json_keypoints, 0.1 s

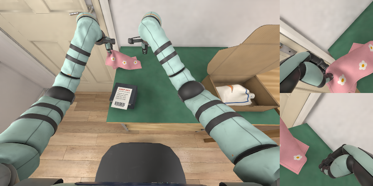R 670 -17 131, 1 0 -100, 100 -1 1, 0, tips 12 40 103, 19 41 105, 3 39 104. L 669 184 130, 1 -1 -100, -100 0 -1, 0, tips 14 -37 102, 18 -47 105, 4 -43 105. Base. Camera 189 3 482, 50 1 -86, 2 -100 0
{"right": {"points": [669.1, -16.4, 250.9, 659.8, -16.6, 130.8, 679.8, -16.7, 130.9], "thumb": [11.9, 39.5, 102.6], "index": [19.1, 40.6, 104.8], "middle": [3.3, 39.4, 103.8]}, "left": {"points": [668.0, 185.0, 249.8, 659.2, 184.4, 129.7, 679.2, 184.3, 129.9], "thumb": [14.1, -36.9, 102.0], "index": [18.2, -47.4, 104.8], "middle": [3.7, -43.3, 105.0]}, "base": [0.0, 0.0, 0.000]}

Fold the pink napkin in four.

{"right": {"points": [668.0, -15.0, 249.6, 658.1, -14.7, 129.6, 678.1, -14.8, 129.6], "thumb": [14.5, 50.5, 97.6], "index": [16.8, 31.2, 100.2], "middle": [3.7, 36.4, 101.9]}, "left": {"points": [667.4, 187.1, 249.0, 657.8, 186.8, 129.0, 677.8, 186.7, 129.0], "thumb": [14.4, -45.1, 99.3], "index": [17.2, -38.2, 101.0], "middle": [4.1, -38.5, 102.8]}, "base": [-0.1, 0.1, 0.000]}
